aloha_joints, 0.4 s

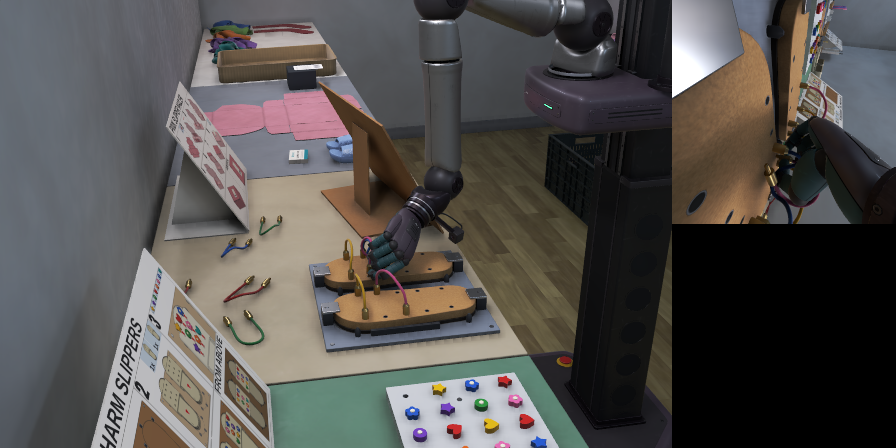R joints -18 76 4 103 -15 -61 -74, 554 229 43, 83 -9 -55, 9 100 -3, 0, tips 16 36 106, 18 57 109, 7 45 62, -10 43 56, -22 42 50. Torso joints 826. Base. Camera 737 1402 689, -10 -90 -42, -99 13 -4
[-0.320, 1.335, 0.076, 1.793, -0.262, -1.062, -1.289, 0.00, 0.016, 0.036, 0.106, 0.018, 0.057, 0.109, 0.007, 0.045, 0.062, -0.010, 0.043, 0.056, -0.022, 0.042, 0.050, 0.826, 0.000, 0.000, 0.000]

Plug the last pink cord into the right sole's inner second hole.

[-0.319, 1.338, 0.074, 1.802, -0.262, -1.068, -1.290, 0.00, 0.019, 0.050, 0.098, 0.022, 0.040, 0.098, 0.007, 0.045, 0.062, -0.010, 0.043, 0.056, -0.021, 0.041, 0.051, 0.826, 0.000, 0.000, 0.000]
